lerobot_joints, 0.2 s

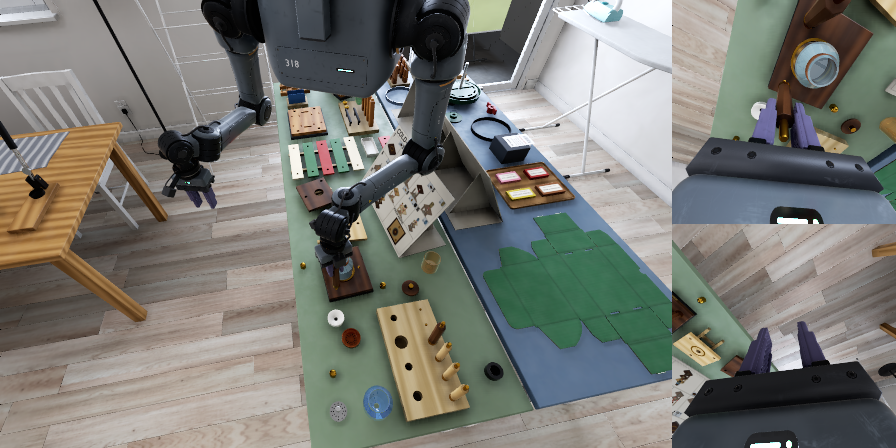R joints -20 11 2 128 33 -111 138, 299 -328 281, 0 0 -100, 21 -98 0, 38. L joints -9 7 -33 103 26 -92 54, 328 104 161, 0 0 -100, -72 70 0, 24. Torso joints 786. Base. Camera 767 295 974, -58 -24 -78, -34 94 -3
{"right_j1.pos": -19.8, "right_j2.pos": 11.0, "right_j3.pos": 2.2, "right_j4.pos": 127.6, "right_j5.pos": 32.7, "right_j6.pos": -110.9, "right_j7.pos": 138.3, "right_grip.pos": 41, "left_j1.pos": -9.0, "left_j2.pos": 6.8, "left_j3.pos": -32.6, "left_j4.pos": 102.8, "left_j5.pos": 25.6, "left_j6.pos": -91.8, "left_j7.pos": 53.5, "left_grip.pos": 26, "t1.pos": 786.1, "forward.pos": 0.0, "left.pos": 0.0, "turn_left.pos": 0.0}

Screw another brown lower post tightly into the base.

{"right_j1.pos": -19.8, "right_j2.pos": 11.0, "right_j3.pos": 2.2, "right_j4.pos": 127.6, "right_j5.pos": 32.7, "right_j6.pos": -110.9, "right_j7.pos": 138.3, "right_grip.pos": 41, "left_j1.pos": -9.2, "left_j2.pos": 6.4, "left_j3.pos": -32.4, "left_j4.pos": 102.1, "left_j5.pos": 25.5, "left_j6.pos": -90.9, "left_j7.pos": 53.3, "left_grip.pos": 0, "t1.pos": 786.1, "forward.pos": -0.2, "left.pos": 0.2, "turn_left.pos": 0.0}
